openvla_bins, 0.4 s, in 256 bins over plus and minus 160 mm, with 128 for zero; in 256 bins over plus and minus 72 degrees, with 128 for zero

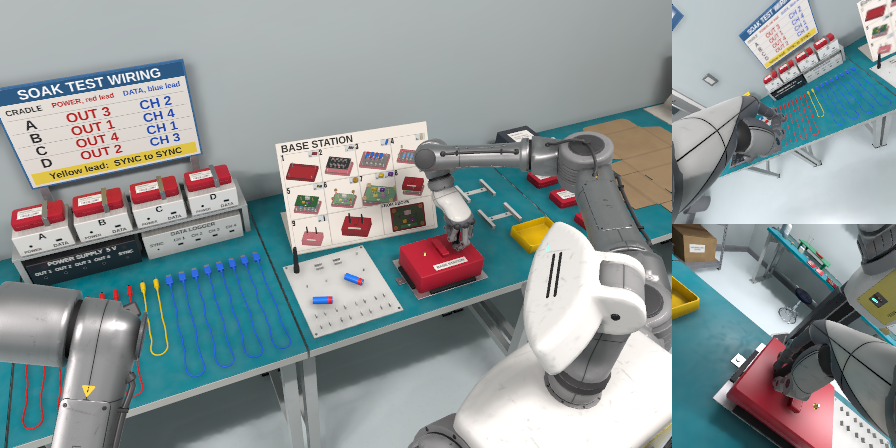R 306 43 1363, 2 76 65, 47 56 -68, 10, tips 16 35 134, 26 61 136, 6 63 135, -11 46 60. L -338 189 727, 2 76 64, 54 54 -65, 0, tips 27 -85 103, 30 -114 134, 6 -44 70, -11 -41 63. Base. Camera 998, -1 -76 -65

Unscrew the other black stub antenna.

128 128 128 130 190 181 40 128 127 128 128 131 127 128 130 128 128 128 129 128 128 128 128 128 128 0 128 128 128 128 128 128 128 128 128 128 128 128 128 128 128
